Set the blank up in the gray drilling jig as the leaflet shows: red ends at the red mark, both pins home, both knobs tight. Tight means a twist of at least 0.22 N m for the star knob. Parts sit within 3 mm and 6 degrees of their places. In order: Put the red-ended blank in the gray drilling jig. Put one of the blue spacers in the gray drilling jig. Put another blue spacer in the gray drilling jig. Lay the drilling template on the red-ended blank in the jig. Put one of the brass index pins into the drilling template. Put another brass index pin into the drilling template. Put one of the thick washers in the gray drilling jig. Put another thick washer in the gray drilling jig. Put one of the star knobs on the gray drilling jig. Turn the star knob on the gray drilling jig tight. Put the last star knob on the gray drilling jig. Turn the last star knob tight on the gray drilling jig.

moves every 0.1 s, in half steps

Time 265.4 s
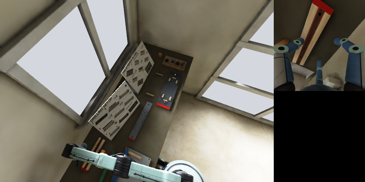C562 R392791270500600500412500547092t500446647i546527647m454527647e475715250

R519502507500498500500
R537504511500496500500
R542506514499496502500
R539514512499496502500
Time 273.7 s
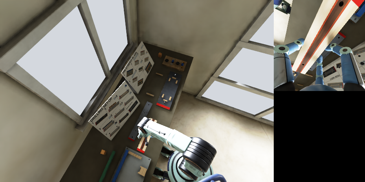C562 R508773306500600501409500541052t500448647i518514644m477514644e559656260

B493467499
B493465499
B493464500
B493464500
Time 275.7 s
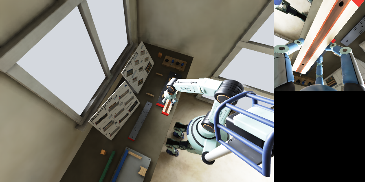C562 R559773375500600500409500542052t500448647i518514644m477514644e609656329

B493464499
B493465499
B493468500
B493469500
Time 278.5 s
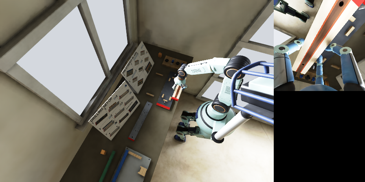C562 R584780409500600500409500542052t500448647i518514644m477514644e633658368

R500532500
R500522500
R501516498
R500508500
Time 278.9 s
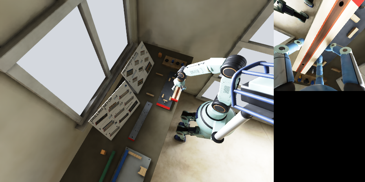C562 R584785409500600500409500542052t500448647i518514644m477514644e630659371

R500504500
R500504500
hold
hold
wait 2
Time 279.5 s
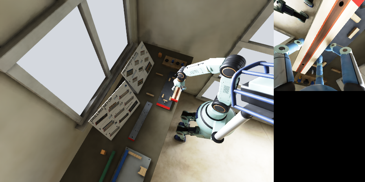C562 R584786409500600500409500542052t500448647i518514644m477514644e629659371

R487502509501500498500
R472504518
R460506524499500497500
R453506529499498497500
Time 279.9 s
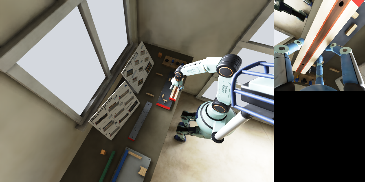C562 R579787412501600500409501542052t500448647i518514644m477514644e624661374

R453508529501498498500
R457510526
R466518522501500498500
R475526515
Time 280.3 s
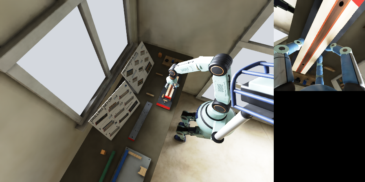C562 R570790418503600500409502541052t500448647i518514644m477514644e617666380

R488528508
R497526503
R500516500
R500508500
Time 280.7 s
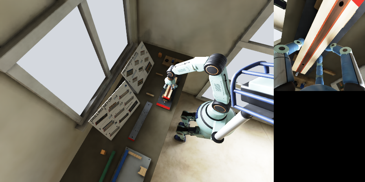C562 R568795419503600500409503541052t500448647i518514644m477514644e613669383

hold
hold
hold
R501500498
R501504498
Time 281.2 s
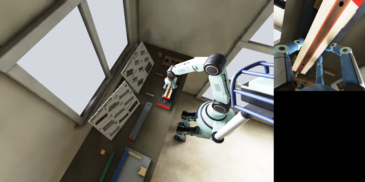C562 R568796419503600501409502541052t500448647i518514644m477514644e612669383

R500508500
R500510500
R500508500
R500508500
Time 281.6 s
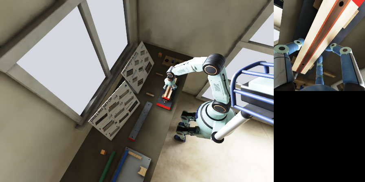C562 R568798419503600501409502541052t500448647i518514644m477514644e611670384

R500508500
R500508500
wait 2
R500500500
hold
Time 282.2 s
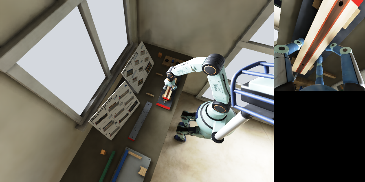C562 R568799419503600501409502541052t500448647i518514644m477514644e611670384

hold
hold
R500498500
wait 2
R500500500
Rt500522496i500488498m499492499
R500502500t500511499i499496499m500497500
R500504500t500499500i501500500m499500500
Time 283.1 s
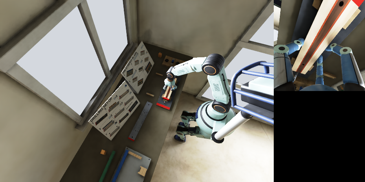C562 R568799419503600501409502541052t500448647i518515644m477515644e611670384

R500504500t500497500i502500500m498500500
Rt500496500i504501500m496501500
Rt500489500i520509501m481509501
Rt500487500i533515501m472514501
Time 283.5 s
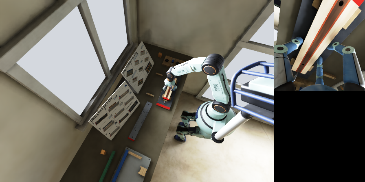C562 R568800419503600501409502541074t500439647i529520645m467520645e610671384

Rt500494500i526512501m479511501
Rt500503500i513506501m490505501
Rt500508500
Rt500508500
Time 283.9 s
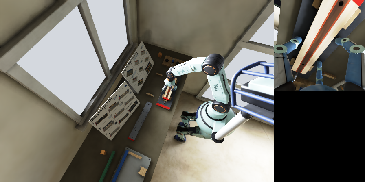C562 R568800419503600500409502541099t500440647i548529647m451528647e610671384

Ri501499500
R502500501t500503500
R503498499
R501496498
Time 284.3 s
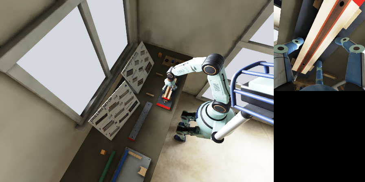C562 R568799419503600500409502541096t500444647i549528647m451528647e611670384

hold
hold
R500496500i499500500m501500500
R502476501t500511500i489494500m511494500
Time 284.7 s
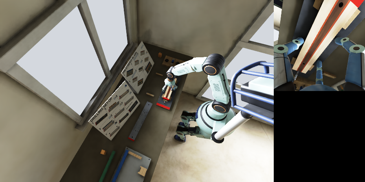C562 R568798419503600500409502541095t500445647i548527647m452527647e611670384

R504454506499498502500
R512448521499496502500t500509500i489494500m510494500
R524452538500496500500t500511500i489494500m511494500
R537466559500494500500t500511500i489494500m511494500
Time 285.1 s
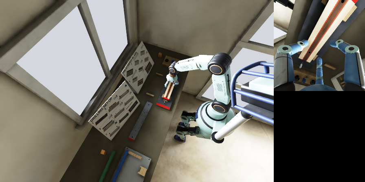C562 R572787425502600500408502538063t500460647i534519647m466520647e617666382

R546480576498490499500t500512500i489494500m511494500
R551492585500490500500t500513500i489494500m511494500
R553498586500490500500t500503499i497498499m504498499
R554500584500490500500t500508497i490494496m510494496
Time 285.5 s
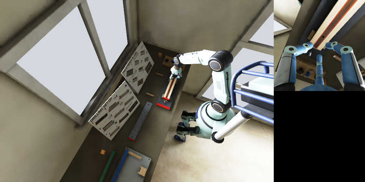C562 R584786443501600500405501531040t500471646i524514646m476514646e621667388

R555500587500488500500t500503499i497498499m503498499
R555502587502488501500t500509498i491495497m509495497
R555502587502488501500t500511497i487493495m513493495
R555500587502488501500t500498501i501501501m499500501
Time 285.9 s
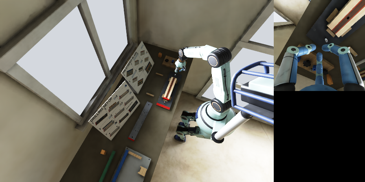C562 R596786462501600500402501522015t500482643i512507642m488507642e623671398

R553500586500490500500t500495503i507504504m493504504
R553500586500490500500
R552502583502490501500
R550502578502492501500
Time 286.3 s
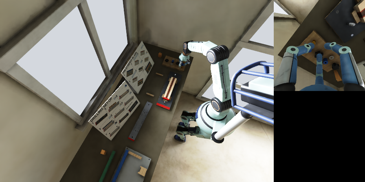C562 R608786481500600499401500514033t500475647i521512647m479512647e627676409

R543504568502494501500
R533506553502494501500
R520510533
R509512518
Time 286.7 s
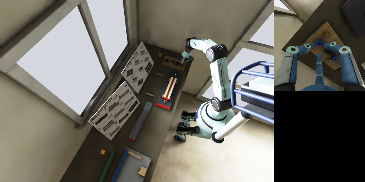C562 R614787491499600500401499511033t500475647i521512647m479512647e630682417

R504512506
R500510500
R498508499
R500506500
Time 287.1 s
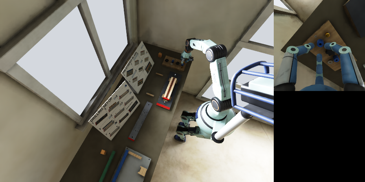C562 R614789491500600500401500511033t500475647i521512647m479512647e629683418

hold
hold
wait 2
R497514497501514498500
R494526493499526497500
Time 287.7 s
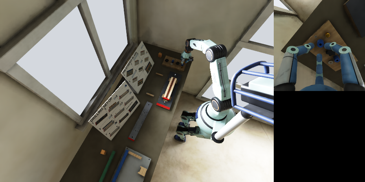C562 R614791491500600500401500515033t500475647i521512647m479512647e629683418

R496534494498520499500
R499534497
R500526500
R500512500
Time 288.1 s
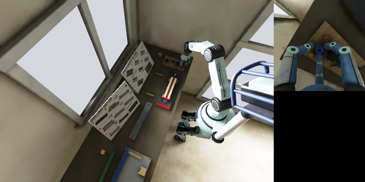C562 R614797490500600499403500524033t500475647i521512647m479512647e628686420

R500504500
R500502500
Rt500505500i495497500m505497500
hold
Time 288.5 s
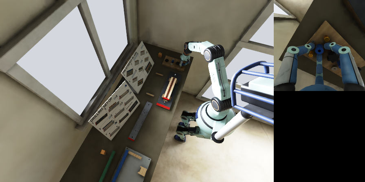C562 R613798490500600499403500524028t500478647i519511647m481511647e628686420

Rt500505500i495497500m505497500
Rt500505500i495497500m505497500
Rt500505500i495497500m505497500
Rt500501499i498499499m502499499
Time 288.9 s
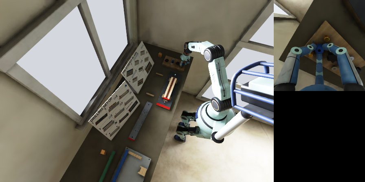C562 R613798490500600499403500524020t500482647i515509648m485509648e628686420

Rt500504497i494496496m506496496
Rt500508496i489494494m511494494
Rt500510496i487493493m513493493
Rt500510496
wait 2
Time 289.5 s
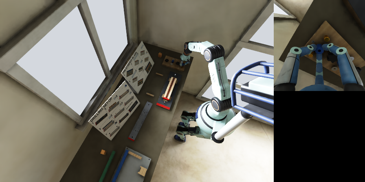C562 R613798490500600499403500524018t500483646i515509647m486508646e628686420

R498474499i488492493
R497448497500494500500
R487440481502472501500
R476446462500448500500
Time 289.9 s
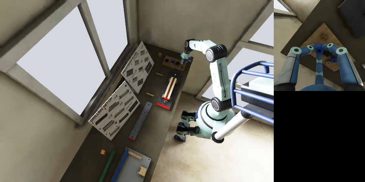C562 R611788487500600500400500509018t500483646i515508646m486508646e629682416

R460460439500428500500
R448478423499412502500
R443490414497404501500
R443496414498404499500
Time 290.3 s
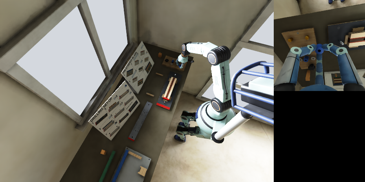C562 R600783471500600500415500447018t500483646i515508646m486508646e626673404

R445500419499412502500
R449502426499422502500
R462506445499444502500
R474510461497462501500
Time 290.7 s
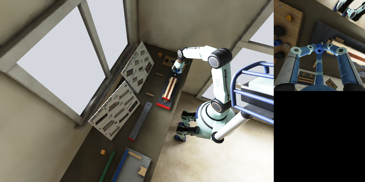C562 R590784456500600501453500412018t500483646i515508646m486508646e623669395

R487512481498480499500
R496514494
R500512500
R499508502
